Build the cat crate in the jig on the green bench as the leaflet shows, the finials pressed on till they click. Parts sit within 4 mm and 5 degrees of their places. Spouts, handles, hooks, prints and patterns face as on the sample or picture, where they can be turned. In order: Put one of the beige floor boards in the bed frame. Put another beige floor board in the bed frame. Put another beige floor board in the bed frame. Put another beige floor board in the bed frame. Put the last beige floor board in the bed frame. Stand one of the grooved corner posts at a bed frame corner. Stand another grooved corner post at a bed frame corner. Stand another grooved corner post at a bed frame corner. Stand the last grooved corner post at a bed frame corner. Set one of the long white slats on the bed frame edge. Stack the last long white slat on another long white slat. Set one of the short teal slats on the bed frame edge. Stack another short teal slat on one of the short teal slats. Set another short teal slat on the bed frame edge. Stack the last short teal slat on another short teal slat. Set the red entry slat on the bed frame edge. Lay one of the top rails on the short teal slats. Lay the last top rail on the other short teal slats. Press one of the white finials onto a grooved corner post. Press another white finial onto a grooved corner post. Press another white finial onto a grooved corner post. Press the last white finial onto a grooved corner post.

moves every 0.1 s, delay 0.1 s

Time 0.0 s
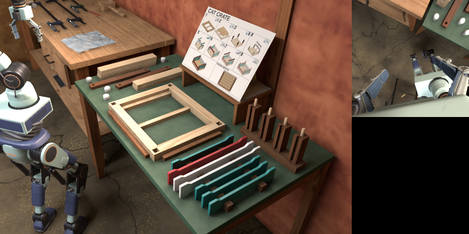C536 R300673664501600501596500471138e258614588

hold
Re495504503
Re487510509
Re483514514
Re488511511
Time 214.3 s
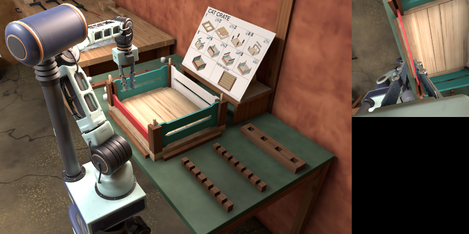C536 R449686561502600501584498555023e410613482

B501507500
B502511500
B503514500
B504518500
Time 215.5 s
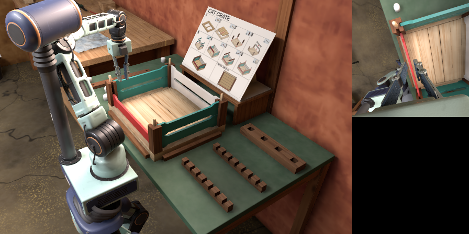C536 R438686585502600501583498555023e400613506

B507537501
B508538501
B508539501
B507539501
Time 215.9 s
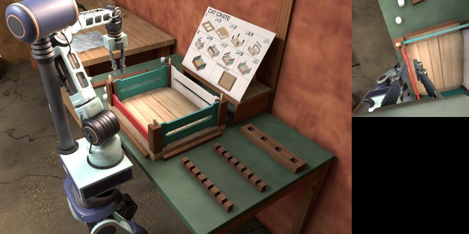C536 R432686600502600501583498555023e393613521

B507539500
B507538500
B507537501
B507535501
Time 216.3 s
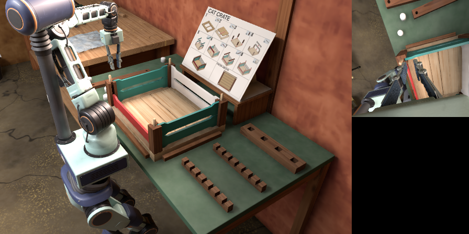C536 R425686616502600501583498555023e386613537

B506533500
B506532500
B506529501
B505527501
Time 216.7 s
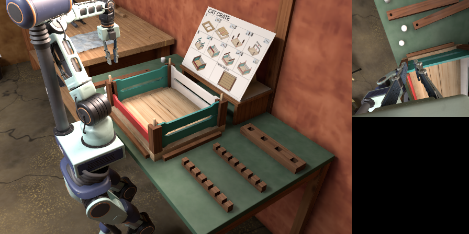C536 R419686630502600501583498555023e380613551

B504524500
B504522500
B504519500
B503515500
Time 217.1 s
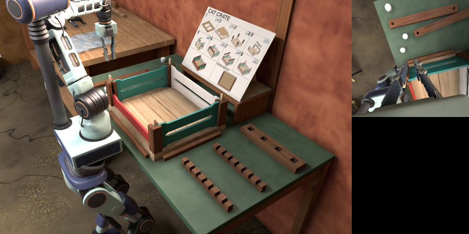C536 R414686640502600501583498556023e376613561

B502511500
B501508501
hold
hold
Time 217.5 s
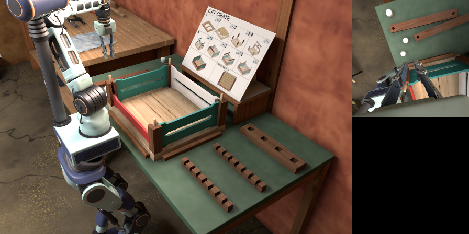C536 R412686645502600501583498556023e374613566

hold
hold
hold
R500500505500504500539
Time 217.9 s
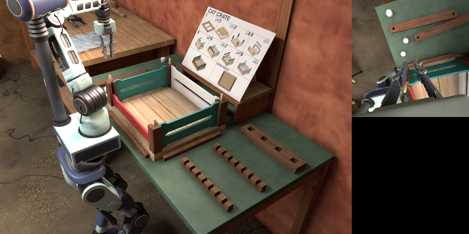C536 R412686645502600501583498556023e374613566

R501500511500510500500
R502501521500519500500
R503501529500527500500
R504504534500531500500
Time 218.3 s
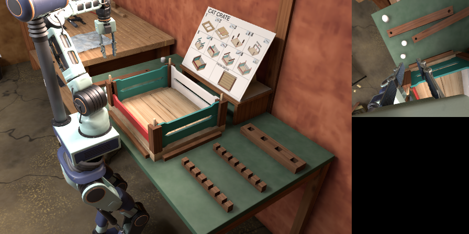C536 R412686650502600501591498542049e373617571

R504509536500533501500
R504523537501534501500
R504538537501534500500
R503548536500534500500
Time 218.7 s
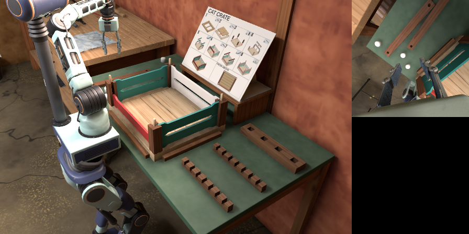C536 R413690666502600500600498495062e374629588

R504552536501534500500
R504554537501535500500
R503553536501533500500
R503552534502531500500
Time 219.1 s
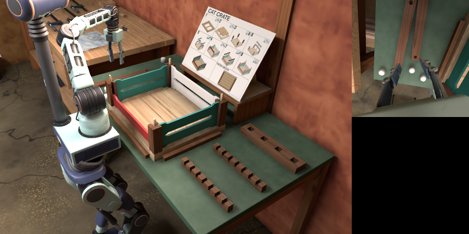C536 R414712682502600498584497446062e378647603

R502548530502528500500
R501539521502520500500
R501530513502512500500
R500518505
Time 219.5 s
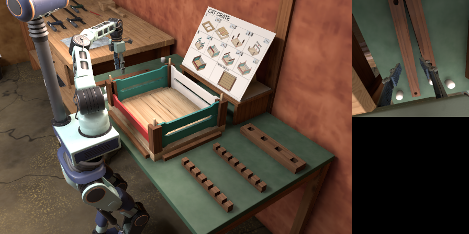C536 R415733694502600498556497418062e385663613

R500510502501501500500
hold
hold
hold
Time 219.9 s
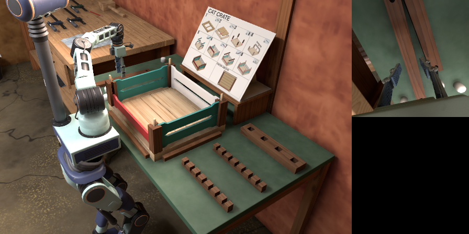C536 R415739695502600499552498415062e386666613

hold
hold
R499507499
R498513499
R498516499e498502500
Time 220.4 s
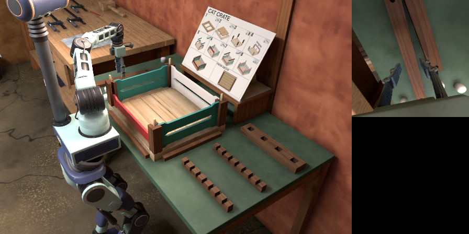C536 R415739695502600500553499415062e385666613

R499515500e501500500
R500511500
R500507500
R500503500501500500500
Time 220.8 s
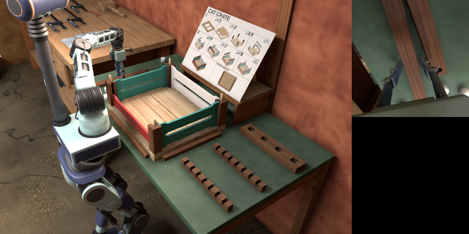C536 R414746695502600500553499415062e385667614

hold
R500500500
hold
hold
R500500500500500500460
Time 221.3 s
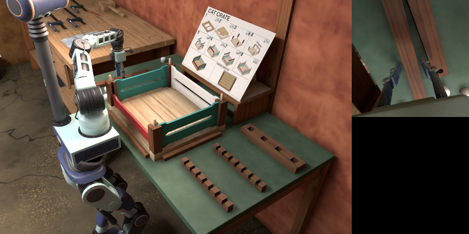C536 R415747695502600500553499415062e384667613

R500500500500500500460
R500500500500500500460
R500500500500500500460
R500500500500500500460
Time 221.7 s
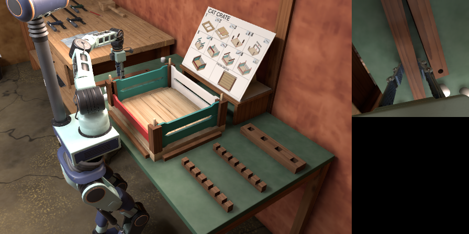C536 R415747695502600500553499415044e384667613

R500500500500500500490
R500496500500500500490
R500490500500500500490
R501478498
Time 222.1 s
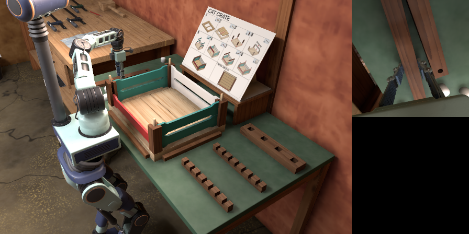C536 R415746695502600500553499415044e384667613

R502464496
R508454487
R516450475
R523450464499499500500
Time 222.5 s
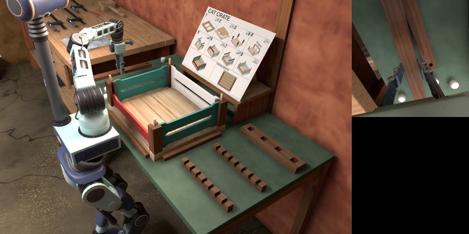C536 R417730691502600501553500415044e383659611

R527450457
R530450453499499499500
R531450451
R531450450
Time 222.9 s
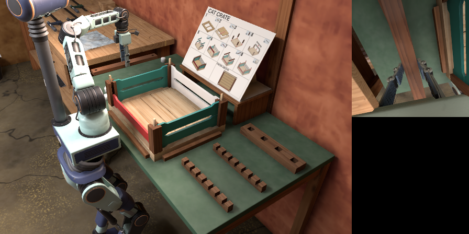C536 R430707672502600501554500416044e380641601

R532450451498499499500
R532453452
R533458452
R530473455499499500500
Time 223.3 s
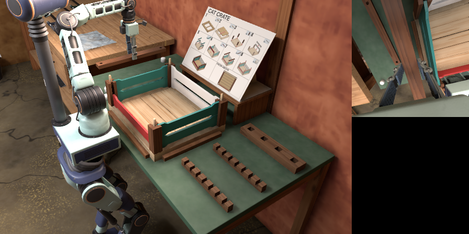C536 R443687651502600501554500416044e381626590

R527491460
R520507470
R512516482
R506517492
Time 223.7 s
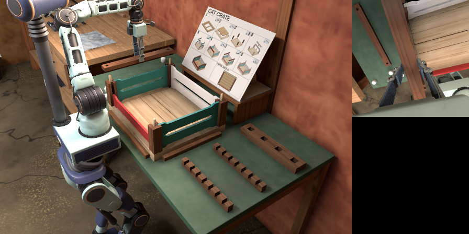C536 R454685635501600500555500416044e384619582

R503513497
R501506499
R500502500500500499500
hold
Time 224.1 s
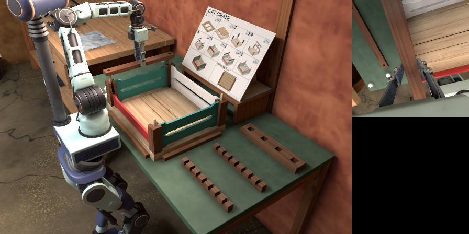C536 R455689634502600500555499416044e384619583

hold
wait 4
R501502500500500501500
R502505499
R502507499
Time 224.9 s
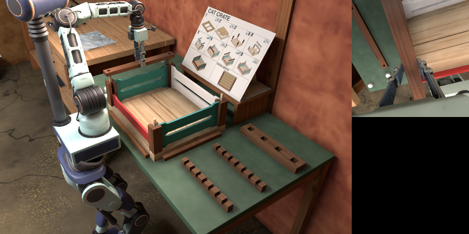C536 R455690634502600500555499417044e384619583

R500508500
R499510500
R500512500
R500513500
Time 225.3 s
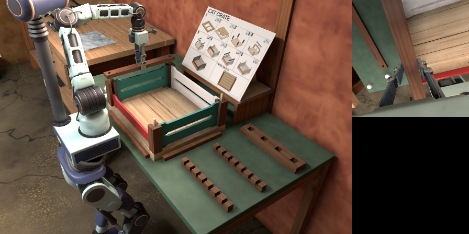C536 R455694634501600500555499417044e384620584

R500513500
R500511500
R500508500
hold
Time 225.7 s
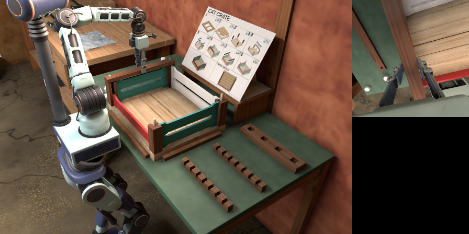C536 R455699634501600500555499417044e383621585

hold
hold
R500501499500500500519
hold
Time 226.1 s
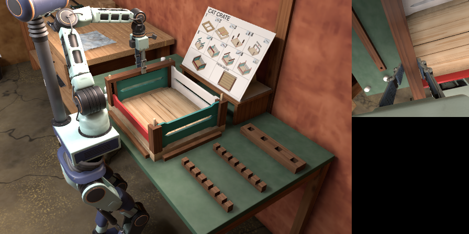C536 R455700634501600500555499417044e383621585

hold
hold
hold
hold
R500497500
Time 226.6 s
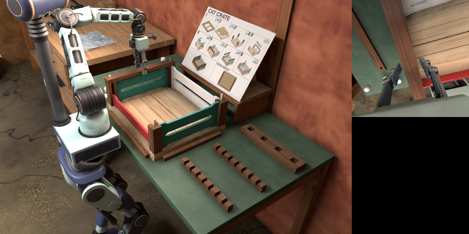C536 R455700634501600500555499417063e383621585

R500491501
R500482503
R499475508
R497477519500499500500
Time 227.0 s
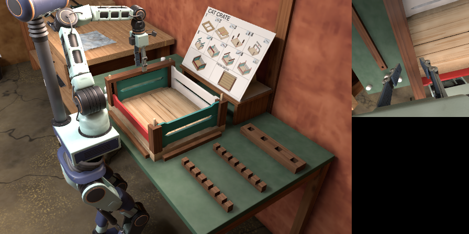C536 R455695635501600500555499417063e384621584

R494487533500498500500
R492499546500497500500
R491510553500497501500
R490521556500497501500
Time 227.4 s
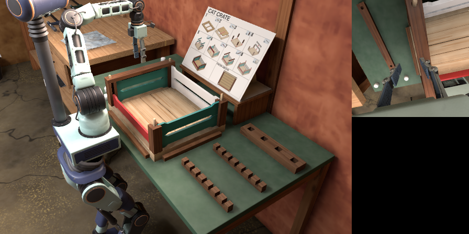C536 R452691651502600499558498418063e387624590

R490534556501497500500
R490544557502497500500
R490547557502497500500
R491548553501497500500
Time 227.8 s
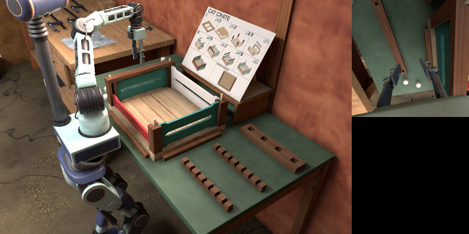C536 R448706675502600499562498421063e394638604

R492549547
R494548536502499501500
R497543521
R499537510502499500500
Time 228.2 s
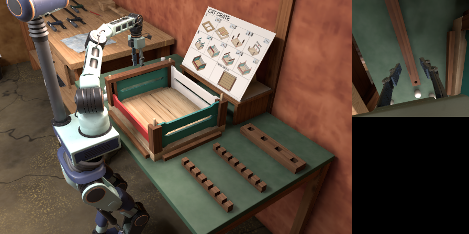C536 R444727693502600498564498423063e405657615

R500529504
R500520502
R500512500
R500505500
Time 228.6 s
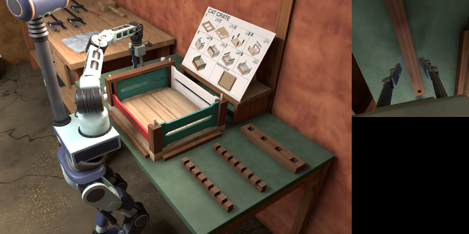C536 R444738695502600500565498424063e405664617

hold
R500500500
hold
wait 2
R500506500500501500500
